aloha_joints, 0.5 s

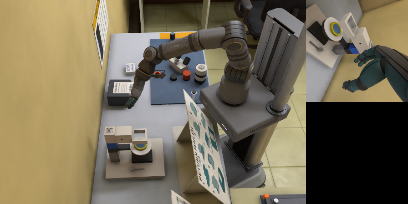R joints -35 21 -65 113 -105 -46 49, 517 -109 233, 33 -31 -89, 67 74 0, 51, tips 13 8 105, 18 72 106, 3 72 105. Torso joints 573. Base. Camera 792 702 1225, -27 -59 -76, -89 45 -3
[-0.606, 0.360, -1.129, 1.966, -1.825, -0.806, 0.861, 0.63, 0.013, 0.008, 0.105, 0.018, 0.072, 0.106, 0.003, 0.072, 0.105, 0.573, 0.000, 0.000, 0.000]

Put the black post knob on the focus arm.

[-0.398, 0.382, -1.209, 2.142, -1.765, -0.881, 0.800, 0.66, 0.012, 0.007, 0.105, 0.018, 0.073, 0.106, 0.003, 0.072, 0.106, 0.573, 0.000, 0.000, 0.000]
